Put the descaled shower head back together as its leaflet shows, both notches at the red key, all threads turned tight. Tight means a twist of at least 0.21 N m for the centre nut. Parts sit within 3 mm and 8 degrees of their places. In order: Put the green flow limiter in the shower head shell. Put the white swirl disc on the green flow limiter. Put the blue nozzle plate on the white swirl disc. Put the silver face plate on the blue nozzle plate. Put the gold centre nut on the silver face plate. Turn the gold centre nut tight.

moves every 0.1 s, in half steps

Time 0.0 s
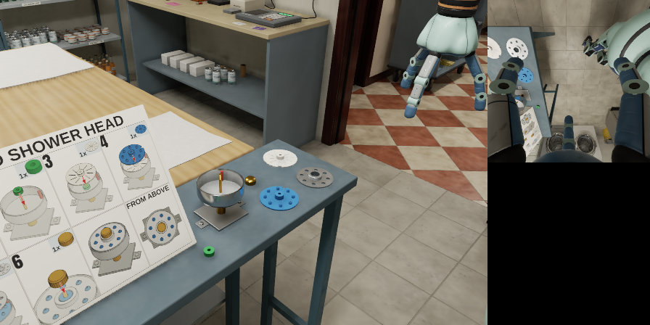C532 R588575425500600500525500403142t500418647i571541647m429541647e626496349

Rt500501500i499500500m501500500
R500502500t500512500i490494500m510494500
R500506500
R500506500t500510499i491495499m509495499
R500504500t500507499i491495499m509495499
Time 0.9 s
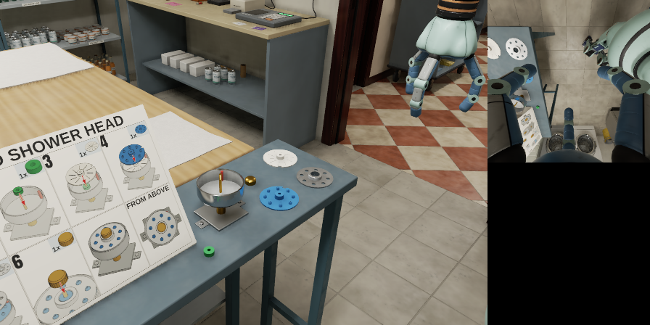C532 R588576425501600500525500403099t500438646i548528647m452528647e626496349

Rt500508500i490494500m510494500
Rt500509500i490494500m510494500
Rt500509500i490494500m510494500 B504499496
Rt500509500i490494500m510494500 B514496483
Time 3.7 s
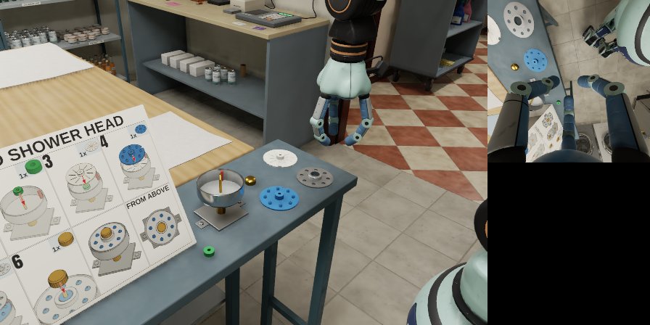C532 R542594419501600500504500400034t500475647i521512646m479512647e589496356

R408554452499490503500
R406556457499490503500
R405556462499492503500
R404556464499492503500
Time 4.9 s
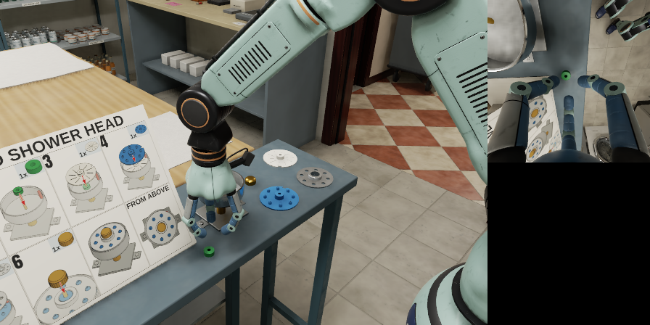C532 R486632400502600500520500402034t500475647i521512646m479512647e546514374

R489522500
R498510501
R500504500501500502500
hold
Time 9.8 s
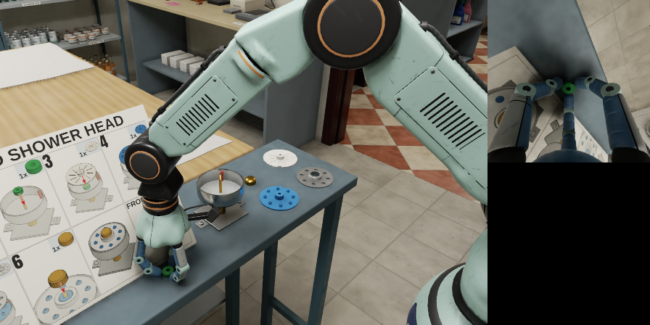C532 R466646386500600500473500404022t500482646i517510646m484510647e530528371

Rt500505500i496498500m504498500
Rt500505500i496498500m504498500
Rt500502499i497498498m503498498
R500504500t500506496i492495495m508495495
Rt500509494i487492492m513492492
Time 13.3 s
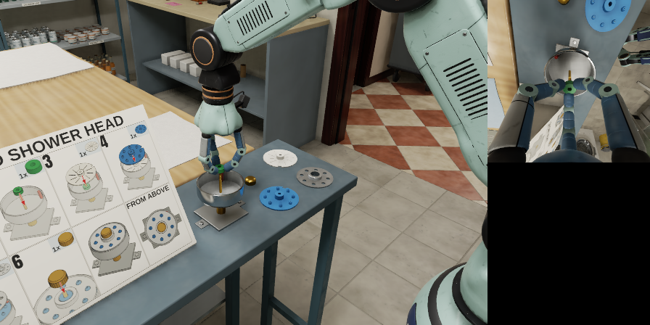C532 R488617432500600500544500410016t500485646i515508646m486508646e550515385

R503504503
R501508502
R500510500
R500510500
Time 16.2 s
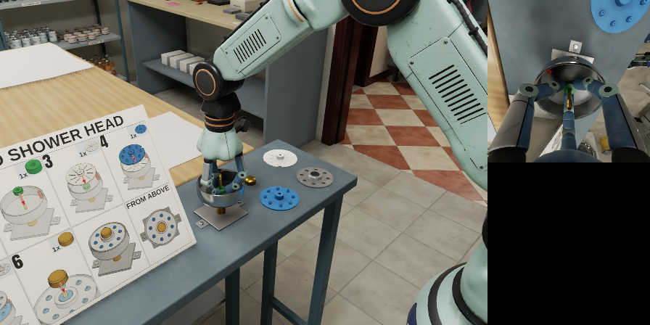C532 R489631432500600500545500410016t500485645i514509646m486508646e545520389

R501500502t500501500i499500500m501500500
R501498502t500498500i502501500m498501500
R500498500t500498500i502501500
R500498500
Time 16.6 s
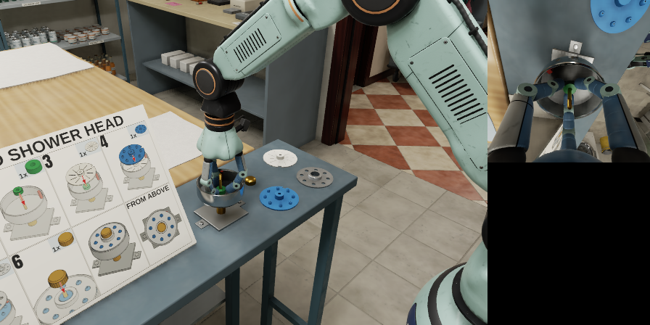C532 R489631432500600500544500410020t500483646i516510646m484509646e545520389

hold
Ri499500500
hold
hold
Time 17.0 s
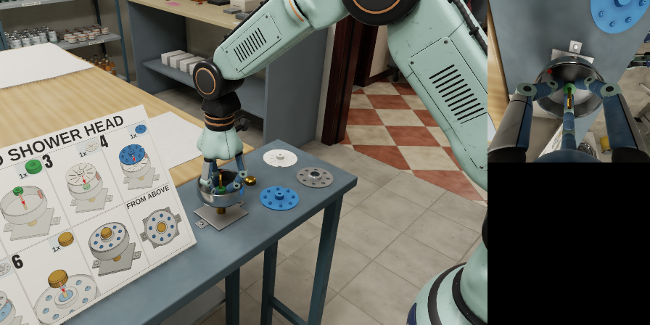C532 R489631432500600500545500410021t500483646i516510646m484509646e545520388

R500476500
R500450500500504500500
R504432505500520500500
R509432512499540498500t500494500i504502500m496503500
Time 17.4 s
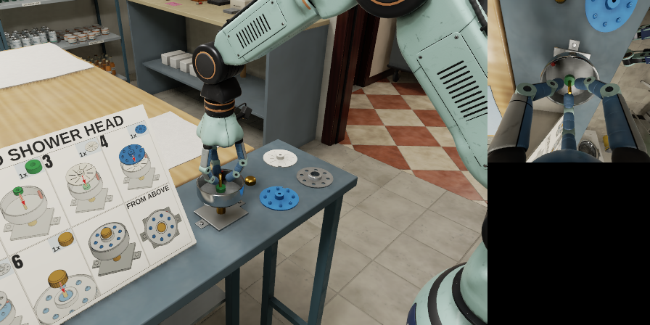C532 R489621433500600501538501408021t500483646i516510646m484509646e549516386

R518454532497554499500t500493500i505502500m495503500
R531486551498562501500m495503501
R536502559500568500500t500497501i503501501
R535508555499570498500
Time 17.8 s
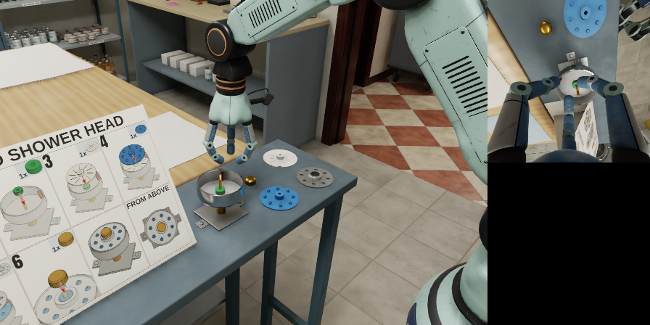C532 R495616442500600500493500400032t500476646i520512646m479512646e552515389

R532512552499572498500
R531514551500572500500
R530514549502572499500
R530514547500574500500
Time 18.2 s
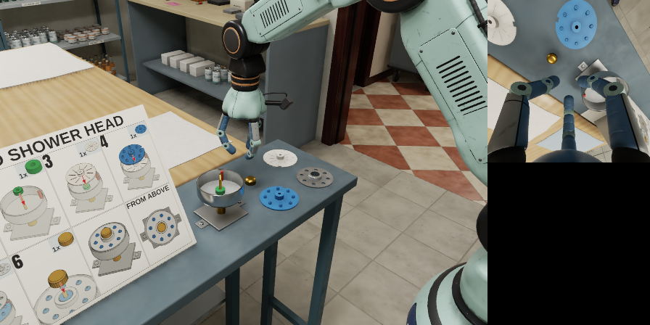C532 R502618453500600500442500419034t500475647i521512647m479512647e553517395

R530516547500574500500
R529516545500574500500
R527516546500574500500
R527516546500572500500
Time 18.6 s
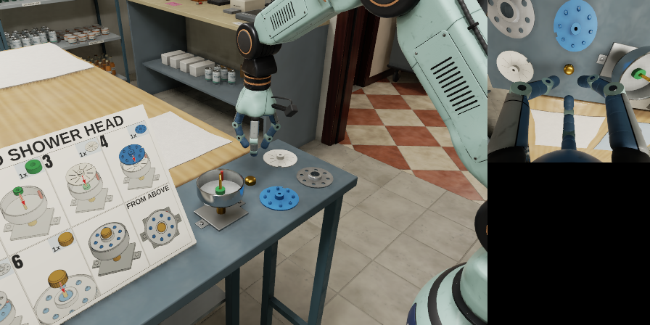C532 R508622463500600499407499463034t500475647i521512647m479513647e554520401

R529518545500574500500
R529518545502574499500
R530518547502572499500
R530520549500572500500
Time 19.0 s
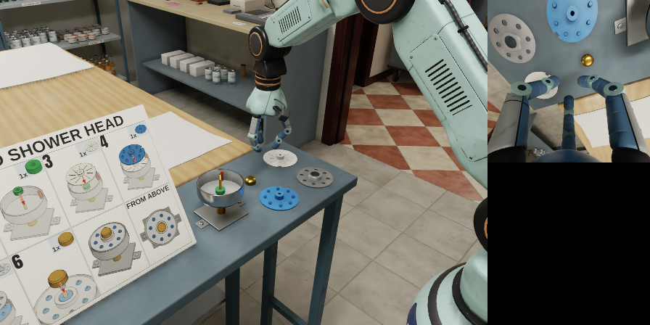C532 R515626473500600500402500519034t500475647i521512647m479513647e556524408

R530522549500570500500
R531524551500568500500
R533526552500566500500
R534528554500564500500
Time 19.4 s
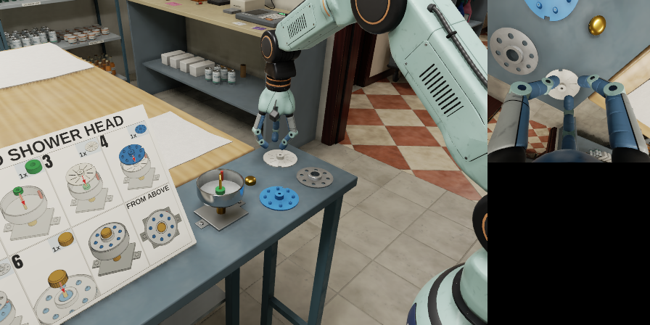C532 R522631484500600500425500566034t500475647i521512647m479513647e557530416

R530528547500552500500
R523524534500536500500
R514518522502522499500
R507514512502512499500
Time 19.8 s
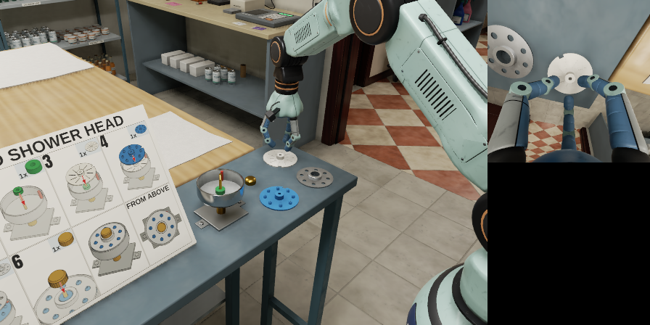C532 R527636492500600500448500586034t500475647i521512647m479513647e559535422

hold
hold
hold
hold
hold
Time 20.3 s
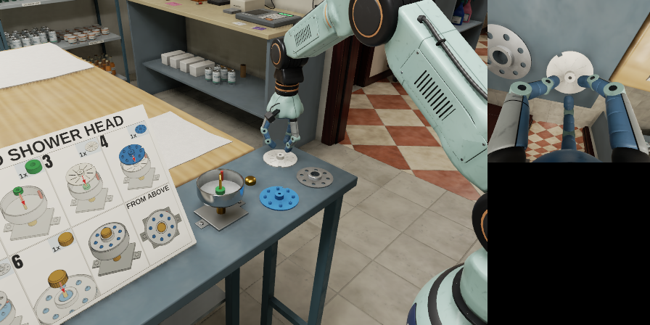C532 R527637493500600500450500587034t500475647i521512647m479513647e559536422

R497512499
R497522497
R497528497
R497528499
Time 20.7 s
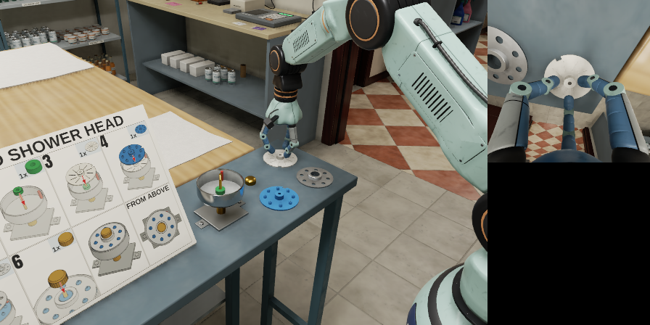C532 R527642492500600500450500586034t500475647i521512647m479513647e558538423

R498522501
R498514501
R500510500
hold
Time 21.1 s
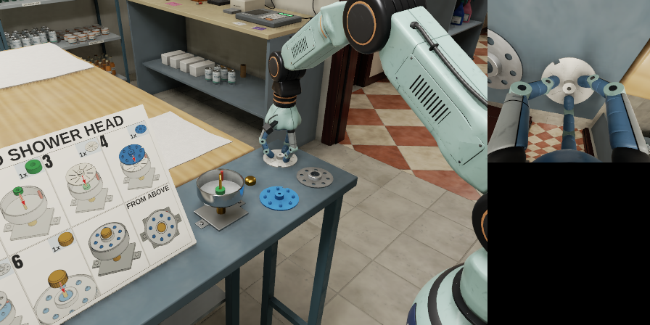C532 R527645493500600500450500586034t500475647i521512647m479512647e557540424

R500502500
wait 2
Rt500505500i495497500m504497500
hold
Rt500506500i495497500m505497500
Rt500505500i495497500m505498500
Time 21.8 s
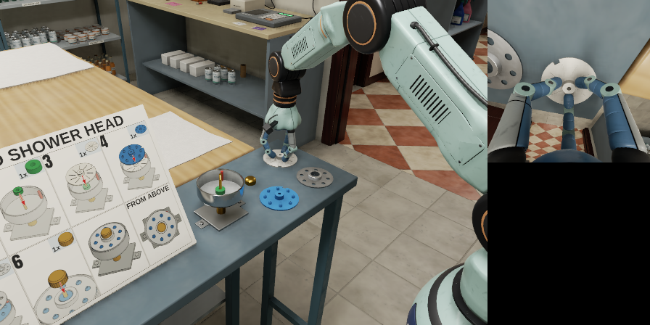C532 R527645493500600500450500586024t500480647i517510647m482510647e557540424

Rt500505500i495497500m505498500
Rt500505500i499500500m505497500
Rt500502499i497498499m503498499
Rt500506497i492495496m507496496
Rt500510495i486492492m512493493
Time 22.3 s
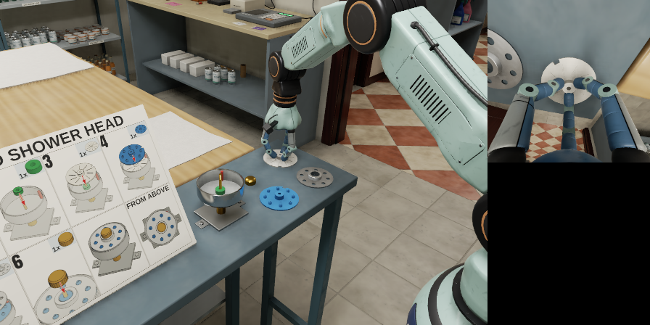C532 R527645493500600500450500586018t500484647i515508647m486508647e557540424

Rt500511494i485492491m514492492
Ri486493492
Rt500510495
Rm513492493
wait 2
R499482498500494500500
R495462493500486500500
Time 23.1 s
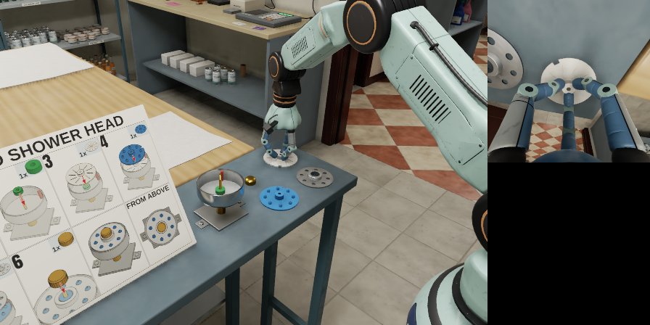C532 R526644492500600500448500585016t500484646i514507646m486508646e557539424

R485454476500466500500
R474456458500448500500
R469460449500436500500
R469466449500432500500
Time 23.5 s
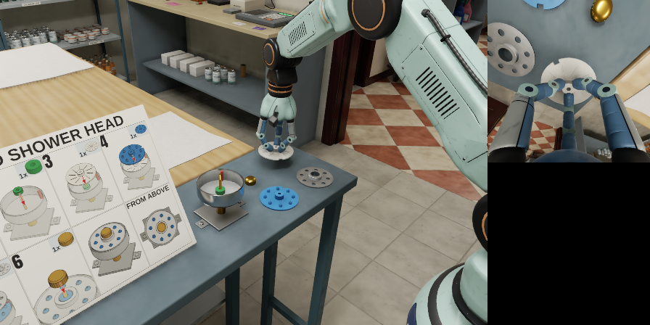C532 R522634485500600500421500562016t500484646i514507646m486508646e557531417

R472470453500430500500
R473472454500428500500
R474474456497428499500
R472476457497428499500
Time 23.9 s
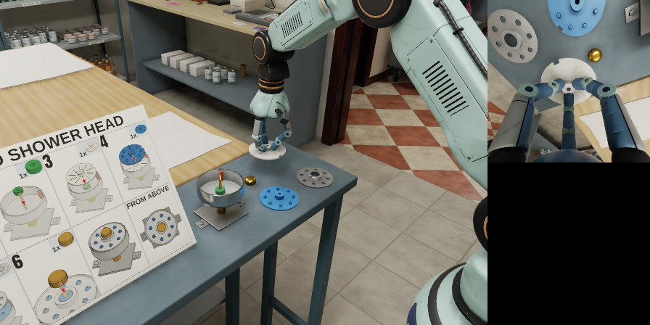C532 R515628474500600500401500512016t500484646i514507646m486508646e555525409

R472478459500428500500
R474478458500426500500
R476478458500426500500
R475478460500426500500
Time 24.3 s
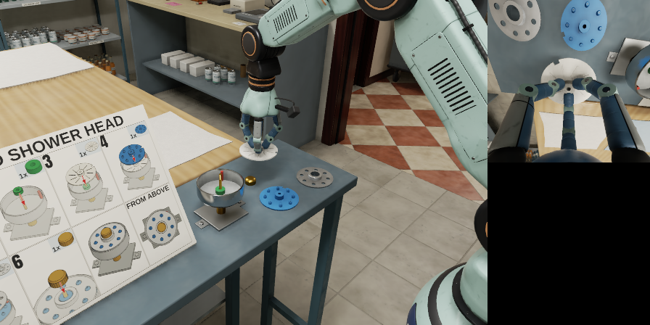C532 R510623465500600500410500457016t500484646i514507646m486508646e554521403

R474478458500426500500
R474480458500426500500
R474480456500424500500
R474482456497426499500
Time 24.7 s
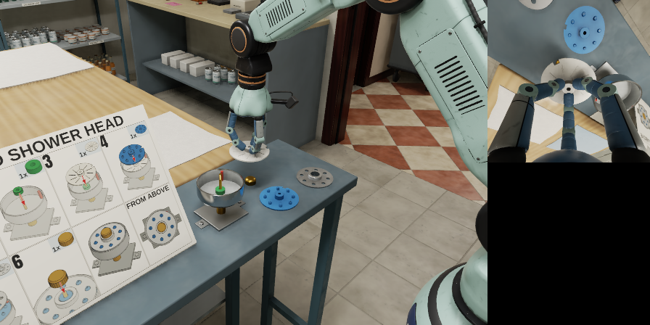C532 R504618456500600500448500415016t500484646i514507646m486508646e554518397

R471482455498426501500
R471482455500428500500
R472482451500428500500
R469484449500430500500
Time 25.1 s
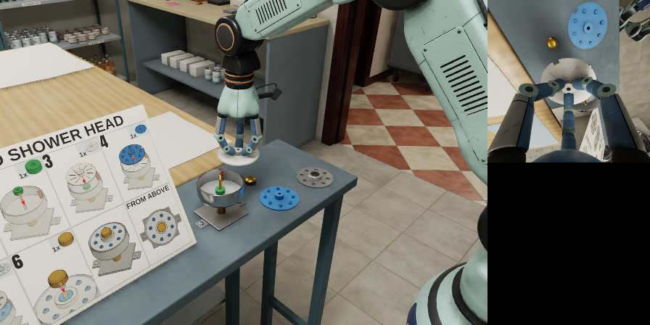C532 R498614446500600500501500400016t500484646i514507646m486508646e553515391

R468488446500432500500
R467492444500436500500
R472504451498448501500i486494493m514492492
R478514463498464501500
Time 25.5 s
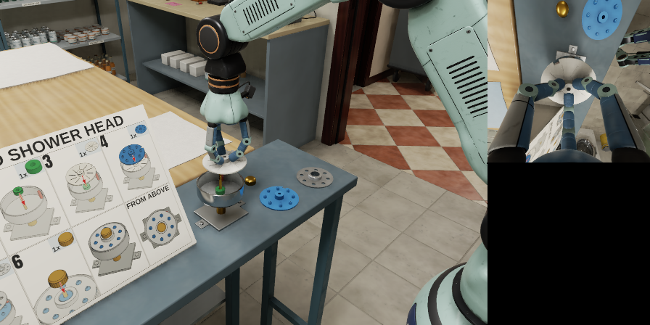C532 R491613434501600500547500412016t500484646i514507646m486508646e551514386

R487516481501478502500
R494514494501488502500
R499508498
hold
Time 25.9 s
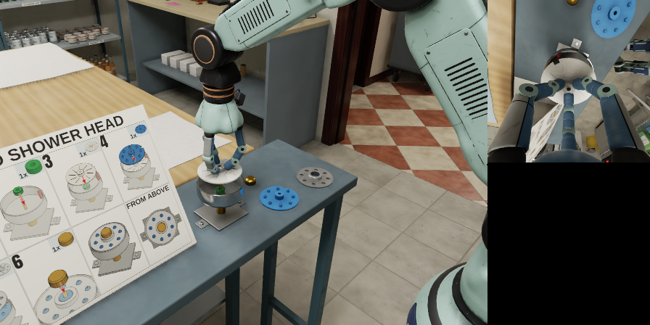C532 R489616432500600500557500418016t500484646i513508646m486508646e550515385

R500500500500500500500
R500500500
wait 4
R500502500500498500500
R500506500
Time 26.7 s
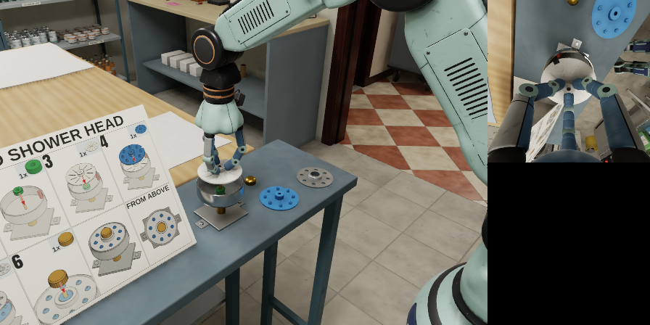C532 R489616432500600500557500418016t500484646i513508646m486508646e550515385

R500510500
R500510500
R500510500
R500510500
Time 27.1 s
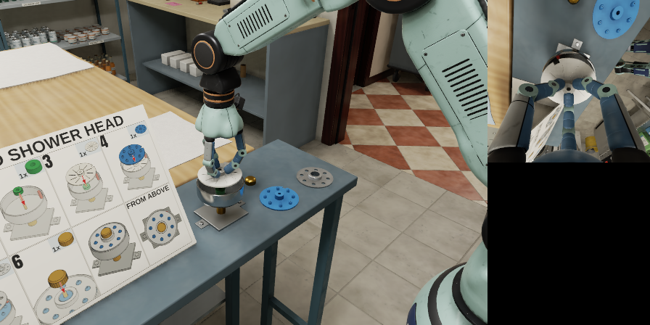C532 R489619432500600500557500418016t500484646i513508646m486508646e549515386

R500512500
R500512500
R500510500
R500510500
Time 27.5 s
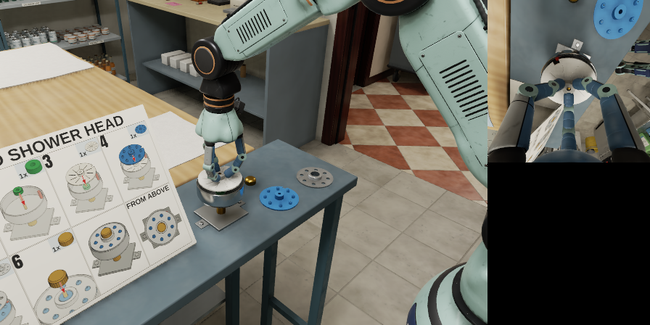C532 R489621432500600500558500418016t500484646i513508646m486508646e549516386

R500510500
R500510500
R500510500
R500510500
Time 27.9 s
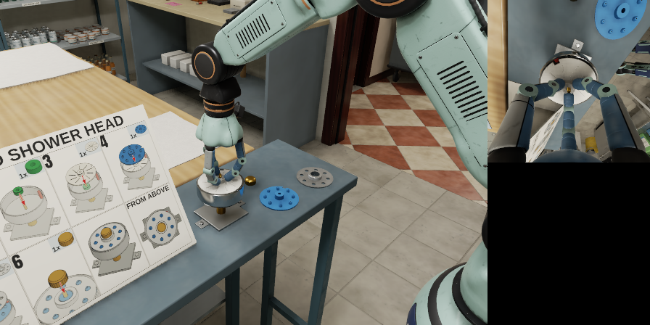C532 R489624432500600500558500418016t500484646i513508646m486508646e548517387

R500512500
R500512500
R502510499
R502510499
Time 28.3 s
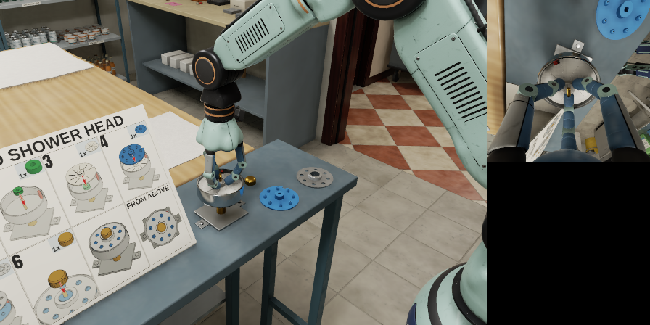C532 R489626432500600500558500418016t500484646i513508646m486508646e547518387

R500512500
R500510500
R500506500
R500504500
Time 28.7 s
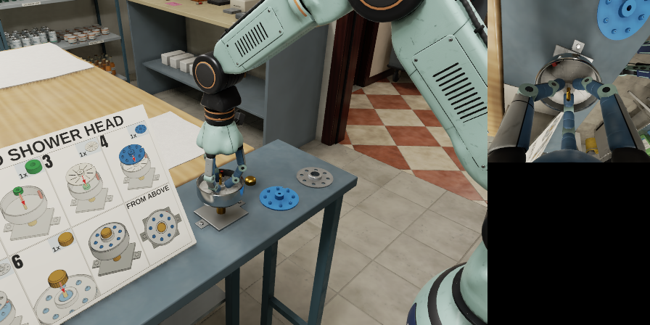C532 R489628432500600500558500418016t500484646i513508646m486508646e546518388

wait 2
R500502500t500505498i493497497m507496496
R500500500t500499500i499500500m501500500
R500498500t500498500i502501500m498501500
R500496500t500496500i504502500m497502500
Rt500496500i504502500m497502500
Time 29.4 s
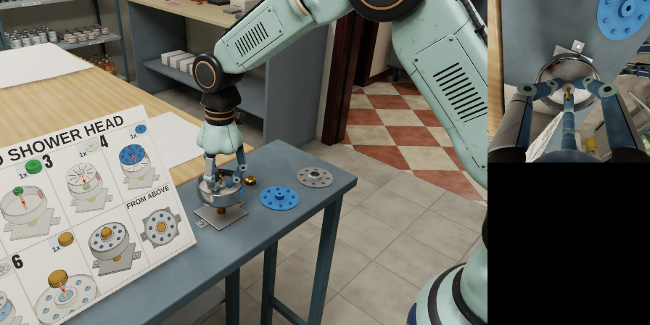C532 R489627432500600500558500418021t500482646i516509646m484509647e547518388

Ri503502500
Rm498501500
Rt500499500i501501500
Rt500499500i501501500
hold
R500496500
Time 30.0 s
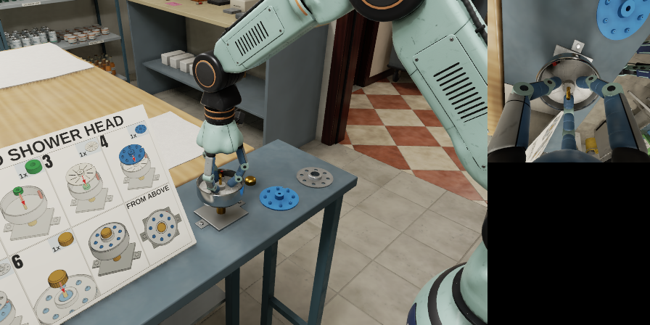C532 R489627432500600500558500418028t500478646i519511646m481511647e547518387

R500472500
R505448502500502500500
R533442514500510500500
R561454529500518500500t500499500i501500500m499501500
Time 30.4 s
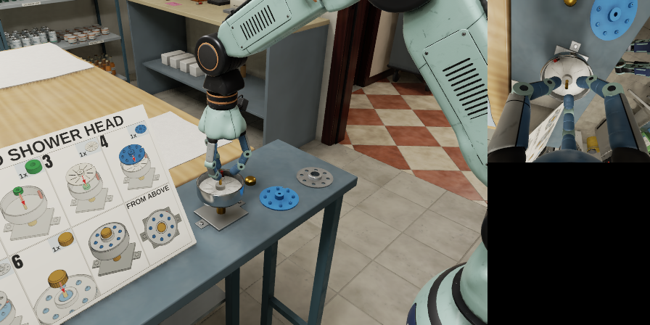C532 R492618433500600500555500416029t500478646i519511646m481511647e551514386

R584488540500522500500
R597526544499526498500
R597552544499526498500
R589564540499526498500
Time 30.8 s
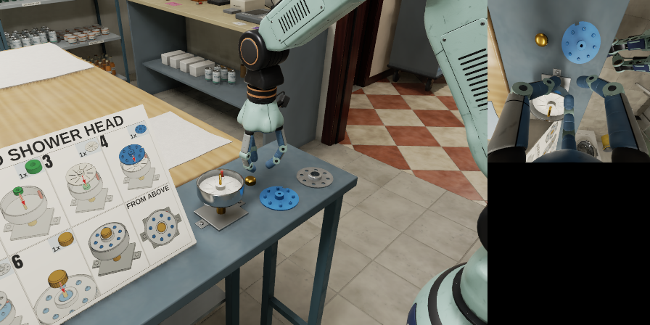C532 R512622442500600500538500408031t500477646i520511647m480512647e559511388

R566568529502520499500
R545564520502514499500
R525548510501508497500
R508528504502504499500
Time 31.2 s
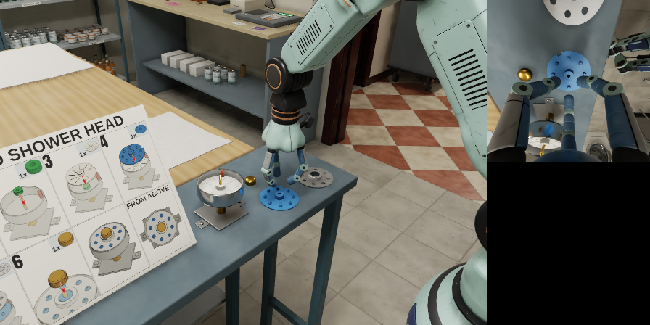C532 R523635447500600500527500404031t500477646i520511647m480512647e559514394

R500512500500502500500
R500502500
hold
hold
hold
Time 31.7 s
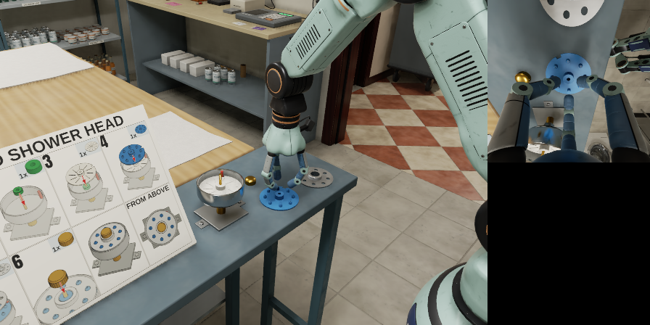C532 R523636447500600500526500404031t500477646i520511647m480512647e558514395

R500512500
R499524498
R497530499
R498530501
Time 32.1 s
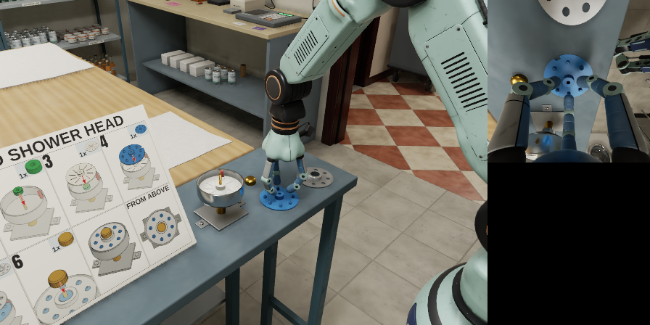C532 R523641446500600500526500404031t500477646i520511647m480512647e557516397

R500524500
R502516499
R500510500
hold
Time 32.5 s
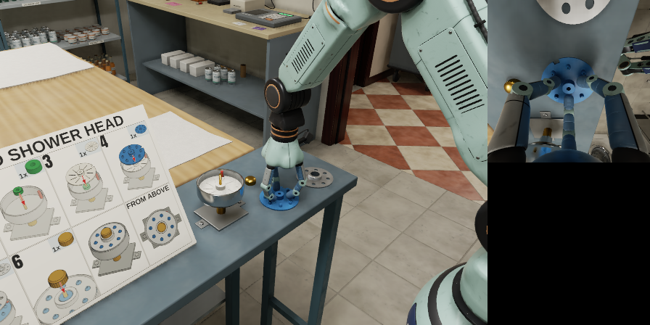C532 R523645447500600500526500404031t500477646i520511647m480512647e555518399

R500502500
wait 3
Rt500505500i496498500m504497500
hold
Rt500505500i496498500m504497500
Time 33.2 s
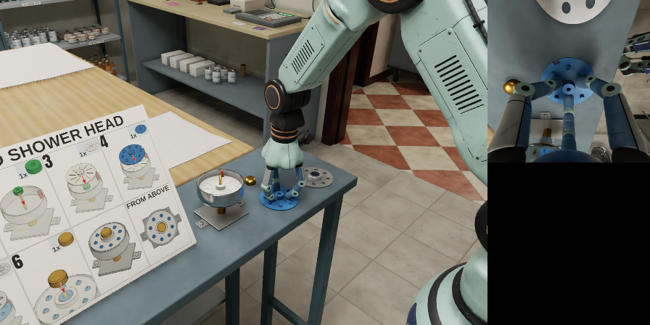C532 R523645447500600500526500404024t500481647i518510647m482510647e555518399

Rt500505500i495498500m505498500
Rt500505500i496498500m505498500
Rt500500499i498499500m501500500
Rt500504497i494496496m506496496
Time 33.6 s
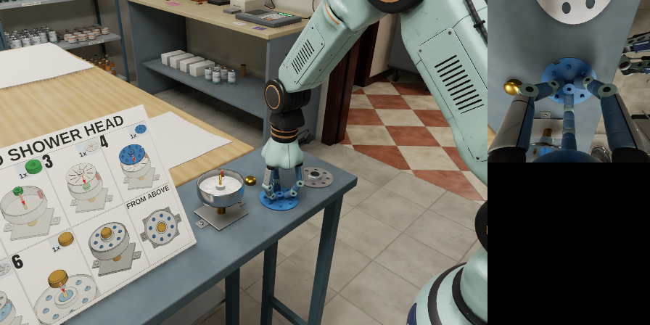C532 R523645447500600500526500404019t500483647i515509647m485509647e555518399

Rt500509495i488493493m512492493
Rt500513494i484491490m517490490
hold
Ri485492492
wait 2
